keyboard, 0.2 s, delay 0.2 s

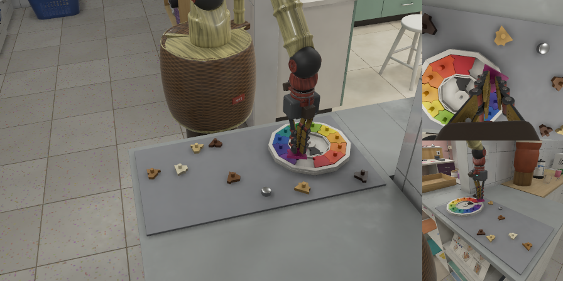R 211 826 1040, -1 100 0, -92 -1 -39, 10. Base. Camera 922, -3 60 80, 100 6 0

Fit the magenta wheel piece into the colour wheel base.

> d3 f11 e1 x3
